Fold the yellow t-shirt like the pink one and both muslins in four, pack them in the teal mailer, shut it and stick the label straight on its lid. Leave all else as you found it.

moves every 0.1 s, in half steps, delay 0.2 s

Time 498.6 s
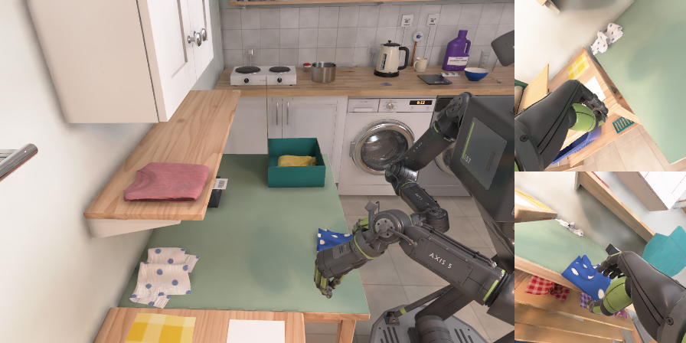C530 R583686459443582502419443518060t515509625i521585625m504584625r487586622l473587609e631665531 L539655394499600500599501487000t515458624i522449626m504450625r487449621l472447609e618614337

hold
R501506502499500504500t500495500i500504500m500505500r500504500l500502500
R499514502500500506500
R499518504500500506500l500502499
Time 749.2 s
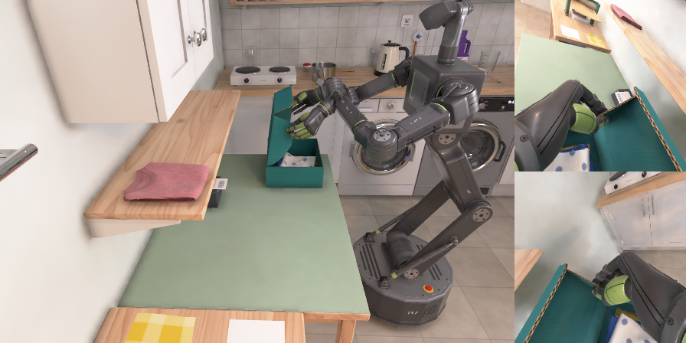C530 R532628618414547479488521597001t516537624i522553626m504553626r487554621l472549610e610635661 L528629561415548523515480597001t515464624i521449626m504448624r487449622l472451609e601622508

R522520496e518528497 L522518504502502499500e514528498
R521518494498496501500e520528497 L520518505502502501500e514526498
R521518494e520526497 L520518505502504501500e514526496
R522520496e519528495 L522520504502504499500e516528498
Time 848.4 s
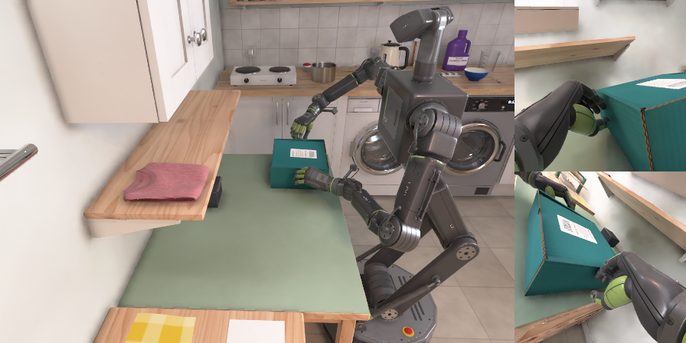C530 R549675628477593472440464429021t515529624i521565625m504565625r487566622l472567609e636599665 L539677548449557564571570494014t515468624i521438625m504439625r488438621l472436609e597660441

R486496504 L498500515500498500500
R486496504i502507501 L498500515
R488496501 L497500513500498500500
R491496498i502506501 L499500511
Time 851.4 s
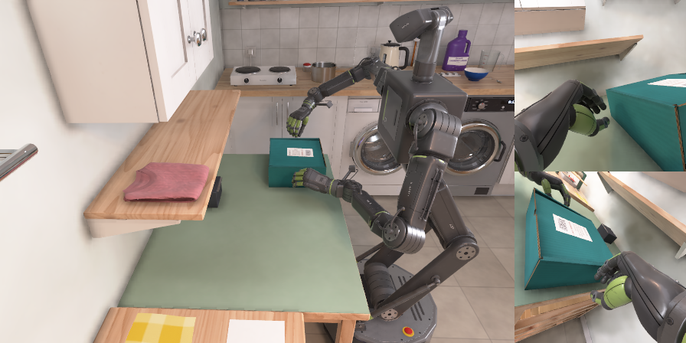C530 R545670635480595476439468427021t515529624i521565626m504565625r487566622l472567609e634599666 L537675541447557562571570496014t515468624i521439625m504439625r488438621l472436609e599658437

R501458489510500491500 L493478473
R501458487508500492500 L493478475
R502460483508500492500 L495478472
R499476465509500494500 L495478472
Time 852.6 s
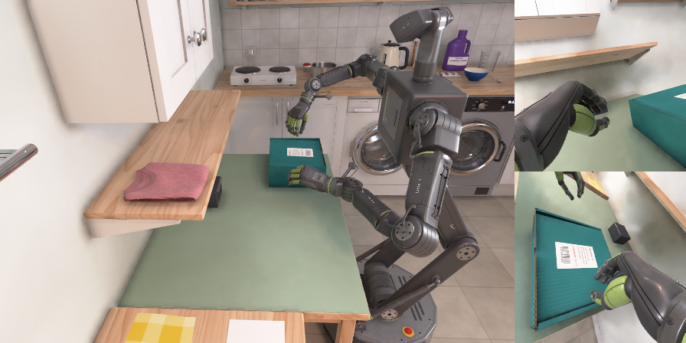C530 R544658612495600494436492423021t515529624i521565626m504565625r487566622l472567609e628596666 L531662524447557563571570496014t515468624i521439625m504439625r488438621l472436609e598646421

R495502437507502494500 L491480475
R497508451 L495488483
R501512466500500500500
R503514474
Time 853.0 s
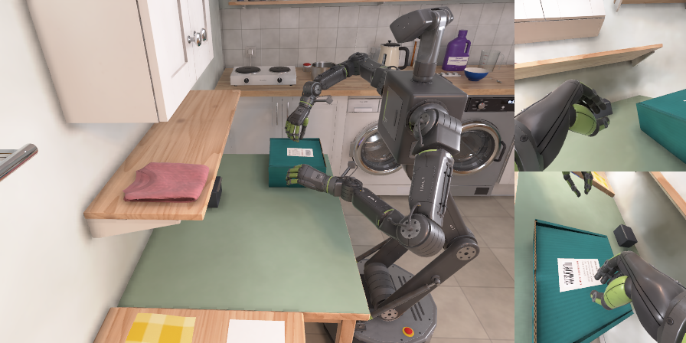C530 R543659599499600499436498423021t515529624i521565626m504565625r487566622l472567609e617594665 L529658519447557563571570496014t515468624i521439625m504439625r488438621l472436609e599641417

R501512475e475492492 L504496501
R500514475
R500512475
R501514475
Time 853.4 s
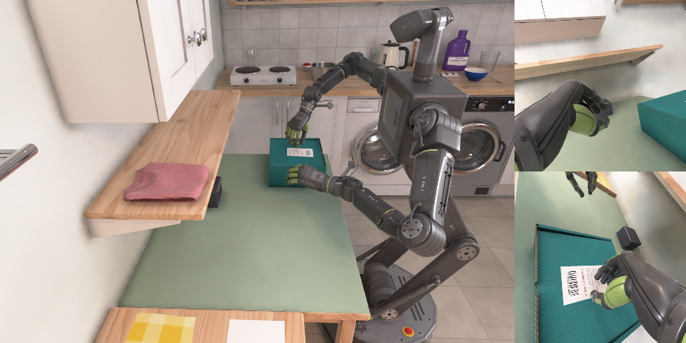C530 R543662593499600498436498423021t515529624i521565626m504565625r487566622l472567609e611593663 L529658519447557563571570496014t515468624i521439625m504439625r488438621l472436609e599640416

R501512475 L501498498
R502508485
hold
R502498499
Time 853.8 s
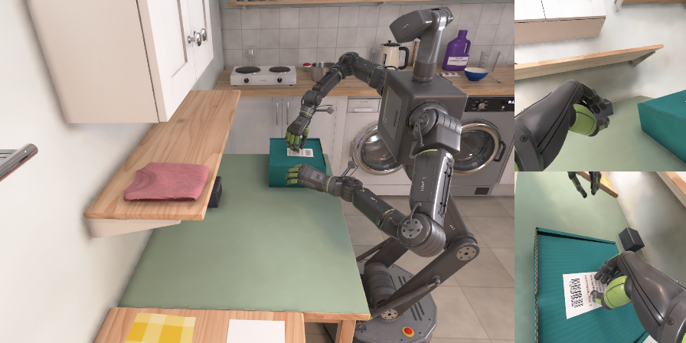C530 R543666588499600499436498423021t515529624i521565626m504565625r487566622l472567609e606593662 L529658519447557563571570496014t515468624i521439625m504439625r488438621l472436609e599640416

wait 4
L504498499
hold
hold
hold
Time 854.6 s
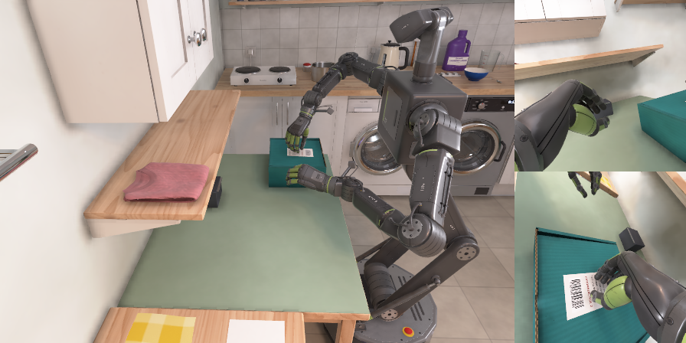C530 R543666588499600498436498423021t515529624i521565626m504565625r487566622l472567609e605593662 L529658519447557563571570496014t515468624i521439625m504439625r488438621l472436609e599640416

R501500498
R501506498
R502510499
R502510499
R502510499
R502514499
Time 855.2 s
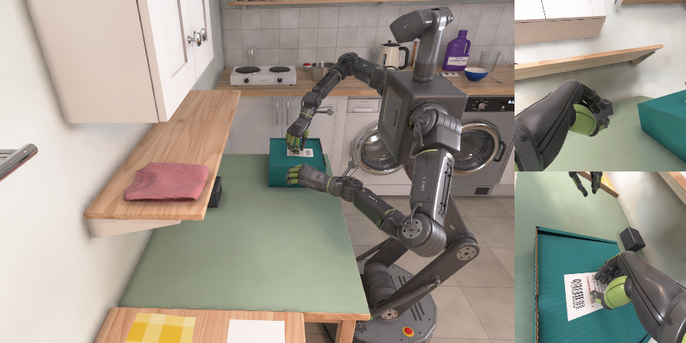C530 R543667588499600498436498423021t515529624i521565626m504565625r487566622l472567609e605593661 L529658518447557563571570496014t515468624i521439625m504439625r488438621l472436609e599640416

R502512501
hold
Rt501501500i499500500
R502510501t501502500
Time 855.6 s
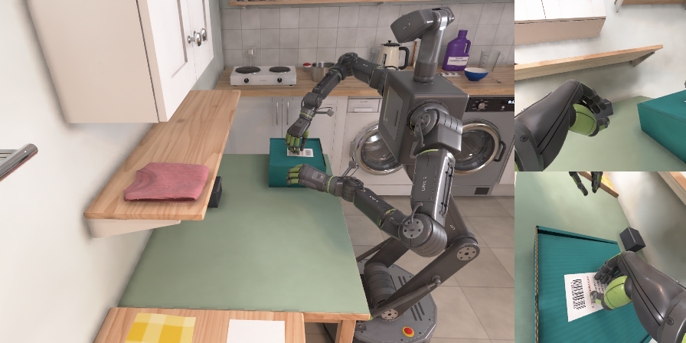C530 R543667588499600499436498423022t515528624i521565626m504565625r487566622l472567609e604593661 L530658518447557563571571496014t515468624i521439625m504439625r488438621l472436609e599640416

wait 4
Ri500501500
Rt501503500
hold
Ri501501500
hold
hold
R500498500t501503500i500499500
R502498499
R502492499t501501500
R504486499t500498500
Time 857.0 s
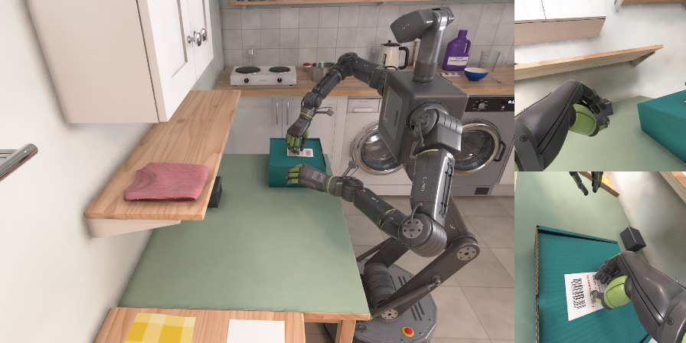C530 R543667588499600499436499423020t515530624i521565625m504565625r487566622l472567609e604593661 L530658518447557563571571496014t515468624i521439625m504439625r488438621l472436609e599640416

R502488499
hold
hold
hold
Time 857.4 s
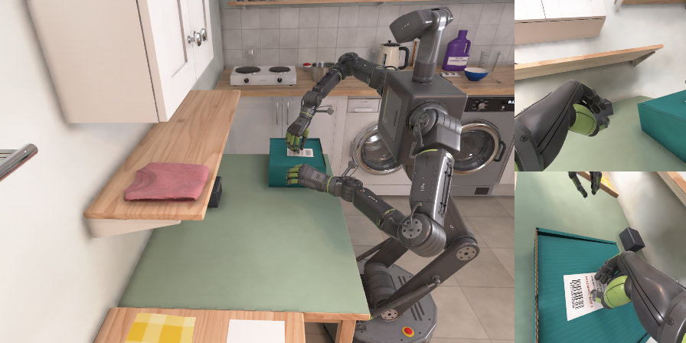C530 R543666588499600498436498423020t515530624i521564625m504565625r487566622l472567609e605593662 L529658519447557563571570496014t515468624i521439625m504439625r488438621l472436609e599640416

R516498498
R529496498
R535498499
R533498499
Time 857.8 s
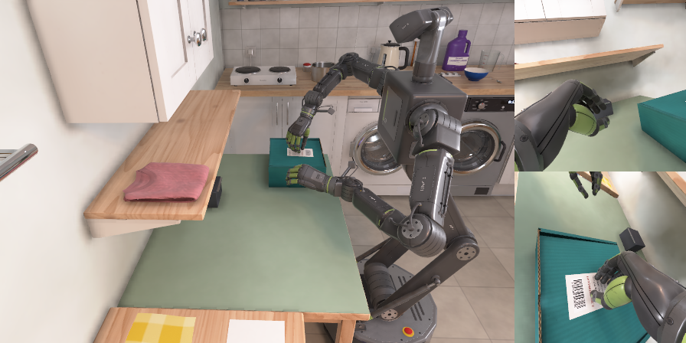C530 R545666588499600498436498423021t515529624i521564625m504565625r487566622l472567609e606593662 L529658518447557563571570496014t515468624i521439625m504439625r488438621l472436609e599640416

R520502499
R508506498
hold
hold
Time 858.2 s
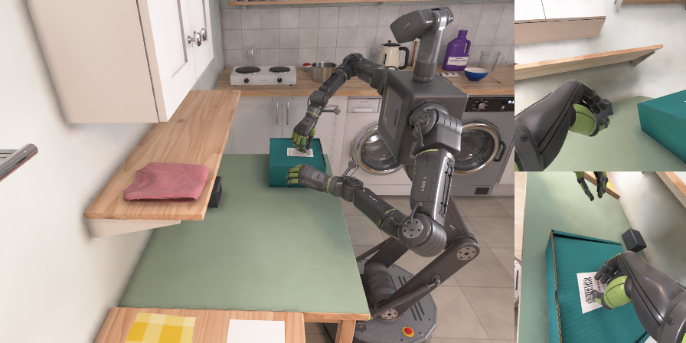C530 R550666588499600498436498423021t515529624i521564625m504565625r487566622l472567609e611594663 L530658519447557563571570496014t515468624i521439625m504439625r488438621l472436609e599640416

hold
R502498499
hold
hold
R502498499
R502498501
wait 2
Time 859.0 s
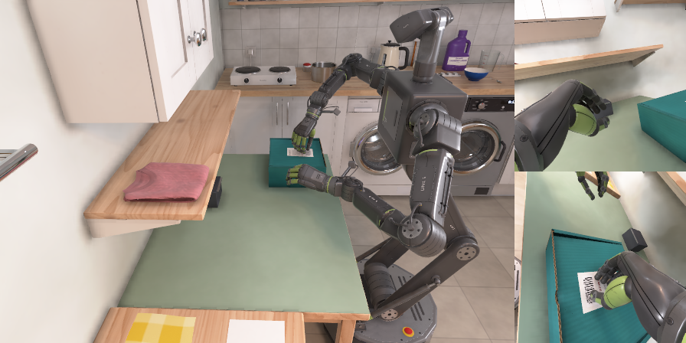C530 R550667588499600498436498423021t515529624i521564625m504565625r487566622l472567609e610594663 L529658519447557563571570496014t515468624i521439625m504439625r488438621l472436609e599640416

hold
R502500499
R502506499
R502510499
R501510498
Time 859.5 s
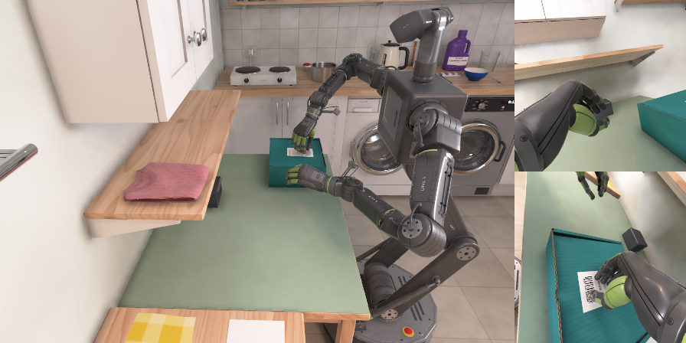C530 R550667588499600498436498423021t515529624i521564625m504565625r487566622l472567609e611594663 L529658519447557563571570496014t515468624i521439625m504439625r488438621l472436609e599640416

R502512499
hold
R502510499
hold
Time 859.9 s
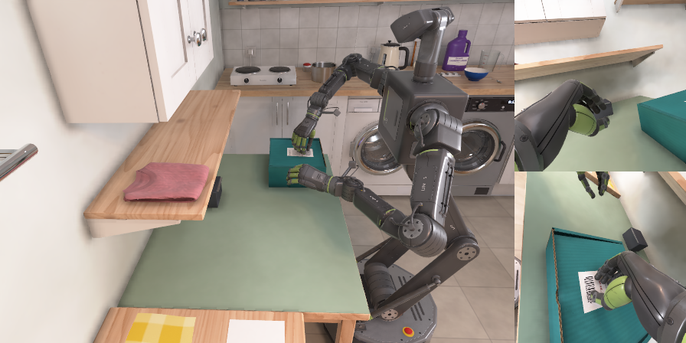C530 R550668588499600498436498423021t515528624i521564625m504565625r487566622l472567609e610595663 L530658518447557563571571496014t515468624i521439625m504439625r488438621l472436609e599640416

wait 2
Ri499501500
R502508501
Rt501502500
hold
R502510499
Rm500501501
Ri501500501
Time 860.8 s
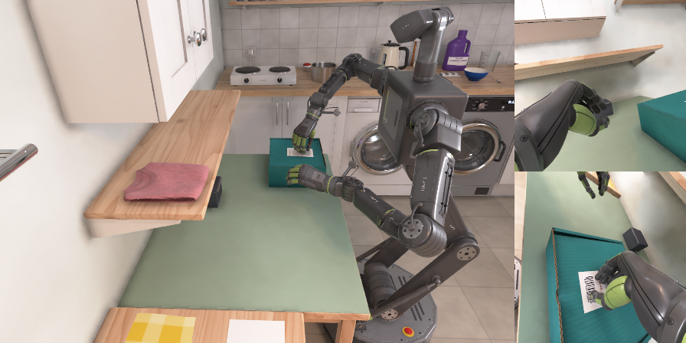C530 R550668588499600499436498423021t515529624i520565625m504565625r487566622l472567609e610595663 L530658518447557563571571496014t515468624i521439625m504439625r488438621l472436609e599640416

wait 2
Rt501502500
Ri500502500
R500498500t501503500
R502498499
R502496499t500501500
R504490499t500499500i500499500
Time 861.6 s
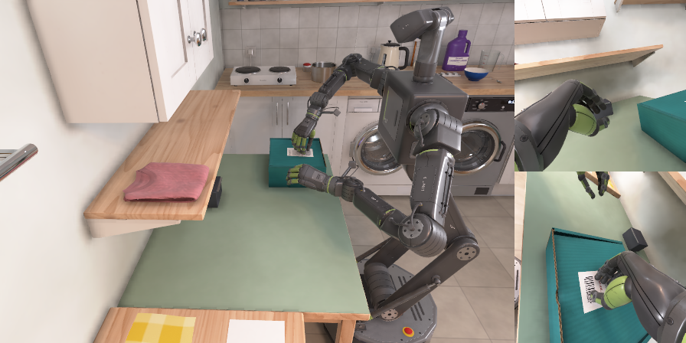C530 R550667588499600498436498423021t515529624i521565626m504565626r487566622l472567609e610595663 L530658519447557563571570496014t515468624i521439625m504439625r488438621l472436609e599640416

R504486499t499498500
hold
Rm500499500
hold
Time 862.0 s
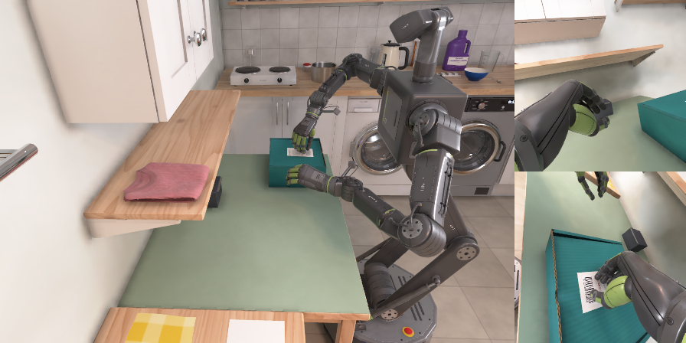C530 R550666588499600498436498423021t515530624i521565626m504565626r487566622l472567609e611595663 L529658519447557563571570496014t515468624i521439625m504439625r488438621l472436609e599640416

hold
R508498498
R516498498502502499500
R520498497
R518500497
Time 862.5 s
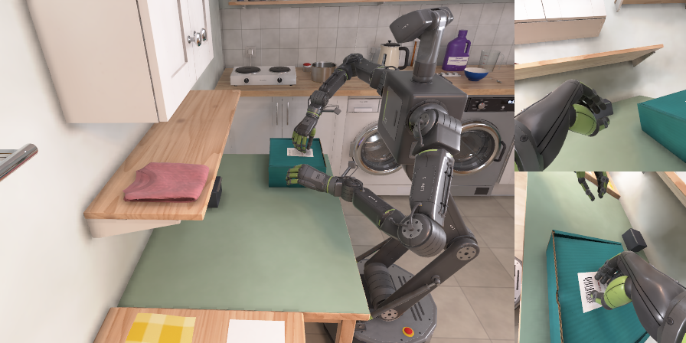C530 R551666588499600499436498423021t515529624i521565626m504564626r487566622l472567609e611595663 L529658519447557563571570496014t515468624i521439625m504439625r488438621l472436609e599640416

R512504497
R504506499
hold
R502500499
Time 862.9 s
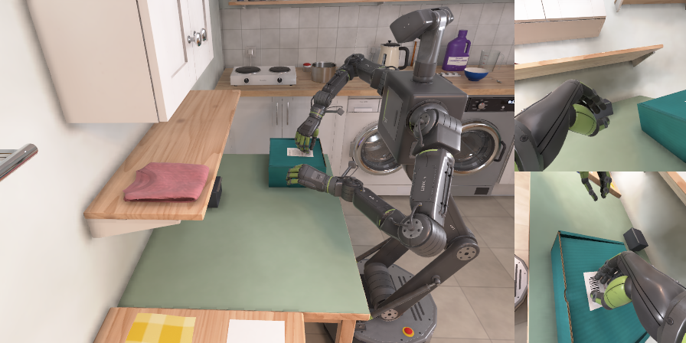C530 R553667587499600499435499424021t515529624i521565626m504564626r487566622l472567609e613595664 L530658519447557563571570496014t515468624i521439625m504439625r488438621l472436609e599640416

hold
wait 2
R502502499
R502508499
R502510499
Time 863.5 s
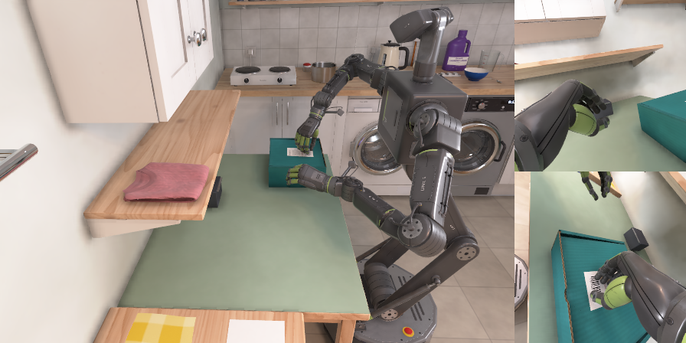C530 R553667587499600499435499424021t515529624i521565626m504564626r487566622l472567609e613595664 L529658519447557563571570496014t515468624i521439625m504439625r488438621l472436609e599640416

R502512499m500501500
hold
Ri500501500m500502500
R502510501t501501500
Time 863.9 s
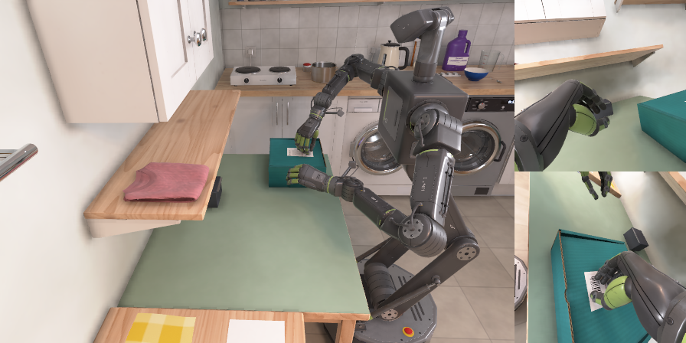C530 R553668587498600499435498424021t515528624i521564625m504564625r487566622l472567609e613595664 L530658518447557563571571496014t515468624i521439625m504439625r488438621l472436609e599640416

hold
Ri500501500
Rt501501500
R502508501
Rt501501500m500501501
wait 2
R502510499i501501500
hold
Rt501502500
hold
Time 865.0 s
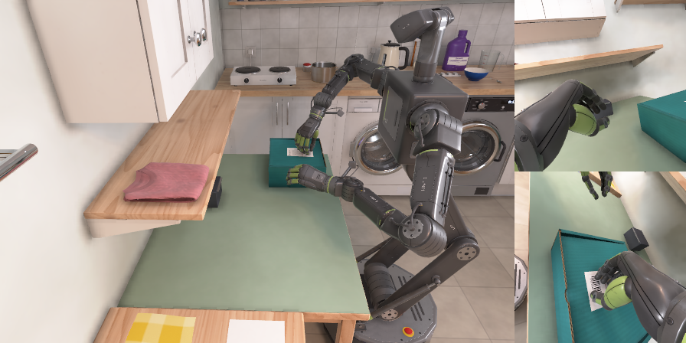C530 R553668587499600499435498424022t515528624i521565625m504565625r487566622l472567609e612595664 L530658518447557563571571496014t515468624i521439625m504439625r488438621l472436609e599640416

hold
R502498499i499500501
R502496501t502502500
R502488499t501500500i499499500
R502480499t500499500
R502470499t499499500m500499499
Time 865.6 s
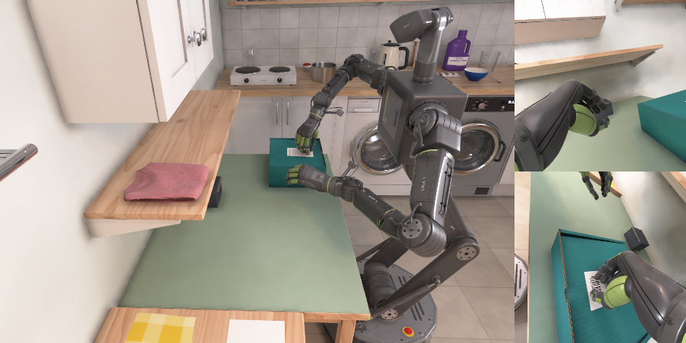C530 R553667588499600499435499424021t516530624i521565626m504566626r487566622l472567609e613595664 L529658519447557563571570496014t515468624i521439625m504439625r488438621l472436609e599640416

R502468499
R501478498
hold
hold
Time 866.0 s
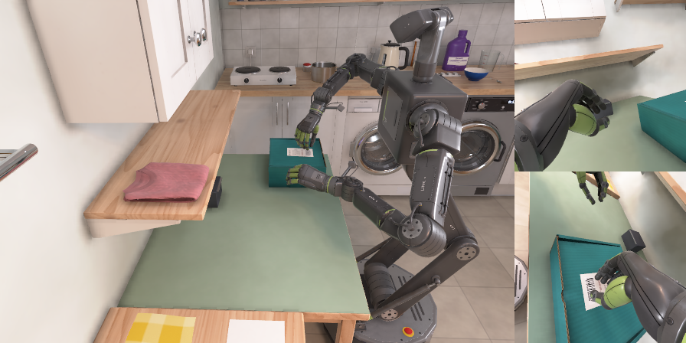C530 R553662588499600499435499424020t515529624i521564625m504565625r487566622l472567609e615595664 L529658519447557563571570496014t515468624i521439625m504439625r488438621l472436609e599640416

R502498499
R502496501t500494500i500506500m500506500r500506500l500506500 Lt500506500i500494500m500494500r500494500l500494500
R501486512t500482500i500518500m500516500r500512500l500517500 L504494499t500518500i500482500m500482500r500487500l500484500
R498476523500504500500t500471500i500528500m500529500r500528500l498526498 L503490497t500529500i500472501m500476501r500473500l499476500
R497470528t500469499i500532499m500534500r500532501l498528493 L503488497t500531500i500466500m500472501r500471502l499471495
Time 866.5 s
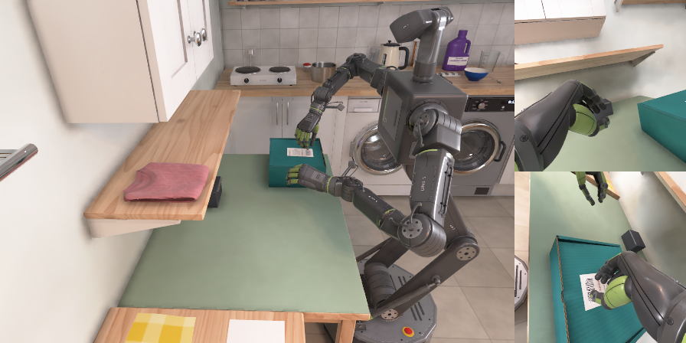C530 R553662588499600499435499424023t515528624i521566625m504566625r487567622l472569609e615594664 L529658519447557563571570496016t515469625i521438625m504437625r488436621l472435609e599640416

R498470530500504500500t500478499i500522499r500525500l501517493 L505488497t500524499i500476499m500473500r500476501l501481494
R498470530500504500500t500487498r500513499l502509495 L505490495t500517498m500481499r500486499l501487494
R497470528500506500500i500503499m500504500l500506497 L503490495i500494499r500490498l501493496
R497470528 L503488497
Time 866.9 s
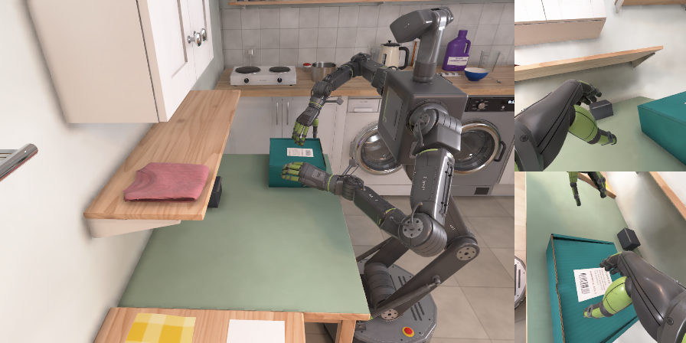C530 R552656593499600499433499425095t515493624i521603625m504603625r487602623l471599605e621595665 L530656518447557563571570496087t515504625i521400626m504403626r487403623l471403606e599639416

R497470528500504500500 L503488497l500499499
R498470530502504499500t500499500 L503490497
R498470530502504499500 L503490497
R500478531500504500500 L503490497
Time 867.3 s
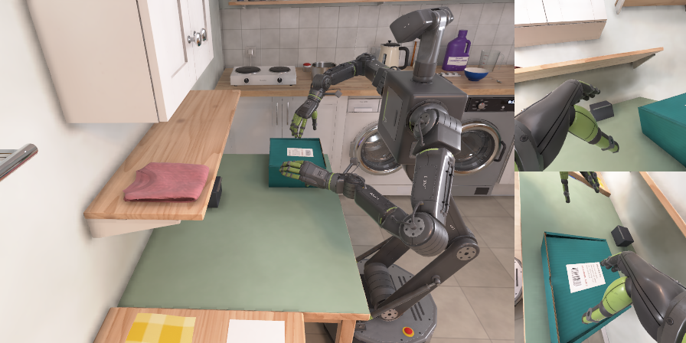C530 R551650600499600499431499428096t515488623i521605625m504607625r487607622l472605602e626595666 L530654518447557563571570496096t515512623i521395625m504394625r487394622l473398604e599638415

R501484535500504500500 L503492497
R504488536500504500500 L503494497
R504488536500504500500 L503494497
R504488538500504500500 L503492497
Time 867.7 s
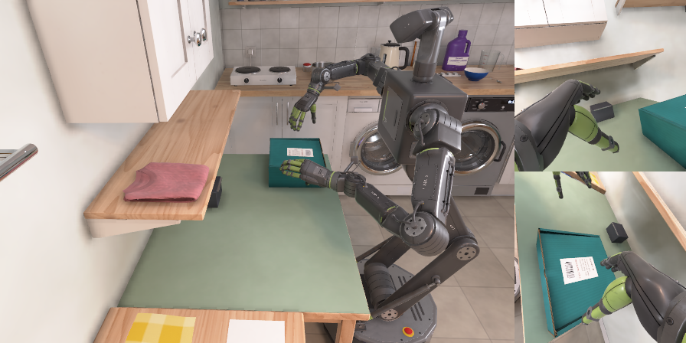C530 R551646607499600499429499430096t515487623i521605625m504607625r487607622l472605602e631596666 L531652517447557563571570496096t515512623i521396625m504394625r487394621l473399604e599637414

R502488537500504500500 L501492496
R502488537502504499500 L501494496
R504488536502504499500 L503494497
R504488536 L503494497
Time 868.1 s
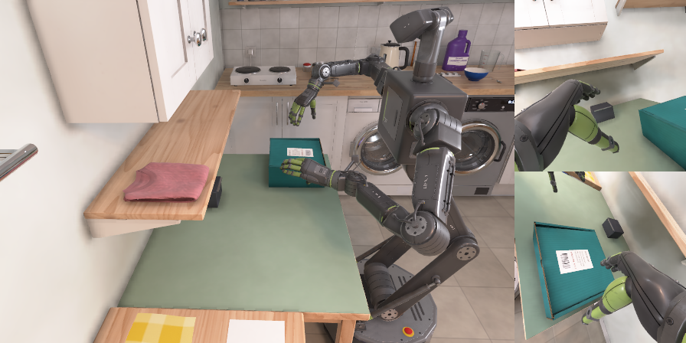C530 R551643616499600499427499432096t515487623i521605625m504607625r487607622l472605602e636597665 L531651517447557563571570496096t515512623i521396625m504394625r487394621l473399604e599636414

R504488536500504500500 L503494497
R502488537e512512497 L503492497
R502488537500504500500
R504488536 L501494498
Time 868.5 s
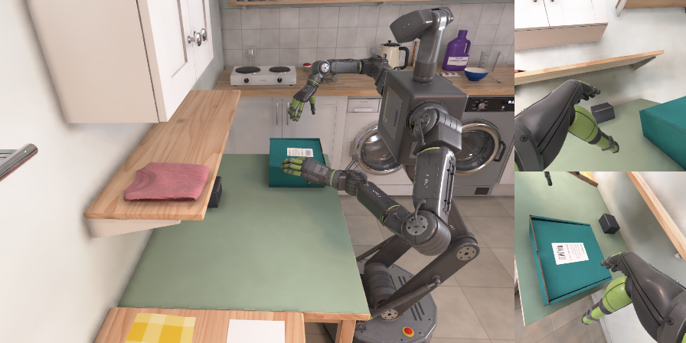C530 R551641624499600500425499434096t515487623i521605625m504607625r487607622l472605602e639598665 L531650516447557563571571496096t515512623i521396625m504394625r487394621l473399604e600636413

R504488536502504499500 L501494498
R502488537502504499500 L503492497
R502488537500504500500 L503492495
R503488534500504500500
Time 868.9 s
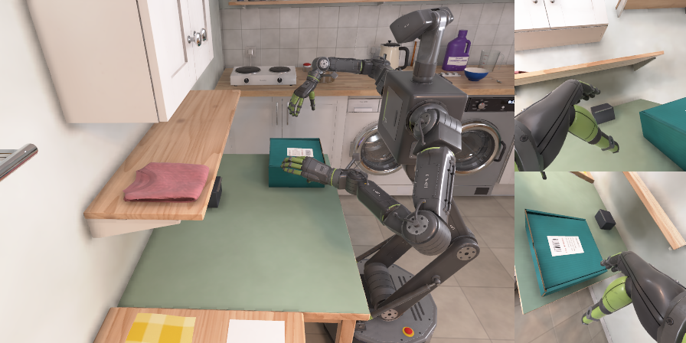C530 R551639632499600500423499436096t515487623i521605625m504607625r487607622l472605602e641600665 L532649516447557563571570496096t515512623i521396625m504394625r487394621l473399604e599635413

R503488532 L501494498
R501492520
R502496506
hold
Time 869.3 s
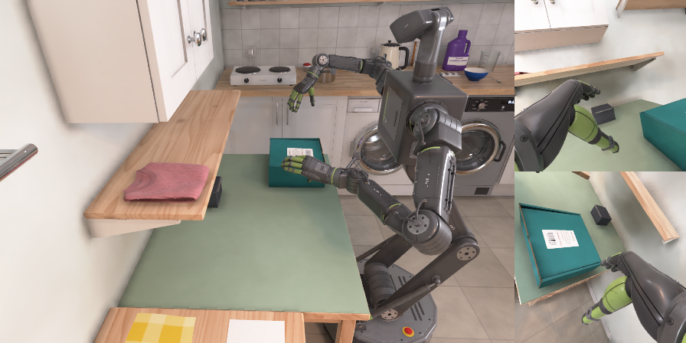C530 R551637640499600500421499438096t515487623i521605625m504607625r487607622l472605602e643601665 L532648516447557563571570496096t515512623i521396625m504394625r487394621l473399604e599634412

hold
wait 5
R501496496
hold
hold
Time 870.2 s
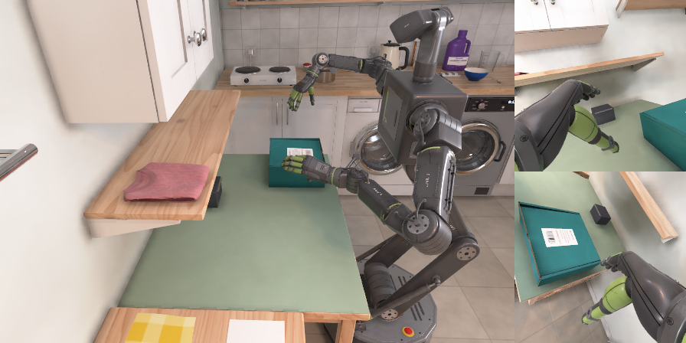C530 R551637641499600500421500438096t515487623i521605625m504607625r487607622l472605602e643601665 L532648516447557563571570496096t515512623i521396625m504394625r487394621l473398604e599634412

hold
hold
hold
hold
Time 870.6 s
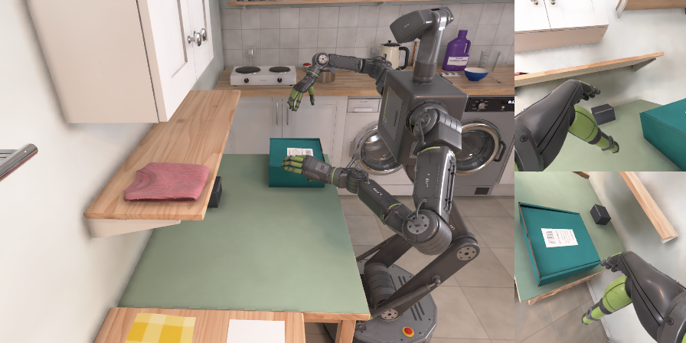C530 R551636641499600500421500438096t515487623i521605625m504607625r487607622l472605602e643600665 L532648516447557563571570496096t515512623i521396625m504394625r487394621l473398604e599634412

hold
hold
hold
hold
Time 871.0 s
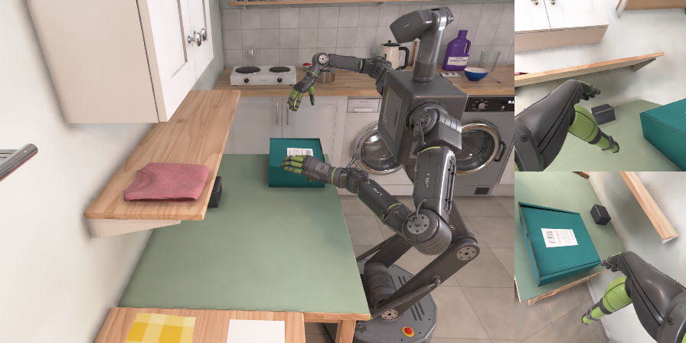C530 R551636641499600500421500438096t515487623i521605625m504607625r487607622l472605602e643600665 L532648516447557563571570496096t515512623i521396625m504394625r487394621l472398603e599634412

hold
hold
hold
hold
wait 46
done
